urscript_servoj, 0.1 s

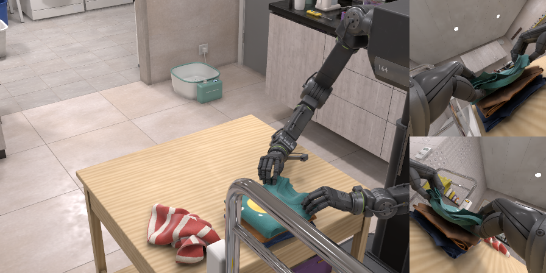R joints 9 22 -32 85 -13 14 44, 552 -65 884, 63 54 -56, 51 24 82, 4, tips 15 33 104, 20 49 106, 3 49 105, -11 44 102, -23 45 92. L joints 9 26 -35 87 16 13 18, 549 75 885, 66 -51 -55, -52 22 -82, 4, tips 14 -31 105, 18 -49 106, 3 -47 106, -11 -42 103, -23 -42 92. Torso joints 792. Base. Camera 1429 870 1776, -49 -72 -50, -83 56 -1
servoj([0.1527, 0.3916, -0.5508, 1.4898, -0.2284, 0.2417, 0.7621]) # right
rq_move(243) # right
set_thumb([0.015, 0.033, 0.104]) # right
set_index([0.020, 0.049, 0.106]) # right
set_middle([0.003, 0.049, 0.105]) # right
set_ring([-0.011, 0.044, 0.102]) # right
set_little([-0.023, 0.045, 0.092]) # right
servoj([0.1539, 0.4486, -0.6132, 1.5270, 0.2755, 0.2193, 0.3065]) # left
rq_move(242) # left
set_thumb([0.014, -0.031, 0.105]) # left
set_index([0.018, -0.049, 0.106]) # left
set_middle([0.003, -0.047, 0.106]) # left
set_ring([-0.011, -0.042, 0.103]) # left
set_little([-0.023, -0.042, 0.092]) # left
set_torso([0.792])
set_base([0.000, 0.000, 0.0000])

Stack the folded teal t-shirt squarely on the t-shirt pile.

servoj([0.1480, 0.3937, -0.5480, 1.4882, -0.2280, 0.2483, 0.7607]) # right
rq_move(255) # right
set_thumb([0.016, 0.054, 0.094]) # right
set_index([0.017, 0.035, 0.100]) # right
set_middle([0.004, 0.045, 0.103]) # right
servoj([0.1499, 0.4430, -0.6126, 1.5246, 0.2731, 0.2217, 0.3023]) # left
rq_move(255) # left
set_thumb([0.014, -0.043, 0.100]) # left
set_index([0.017, -0.039, 0.103]) # left
set_middle([0.003, -0.042, 0.104]) # left
set_ring([-0.011, -0.041, 0.103]) # left
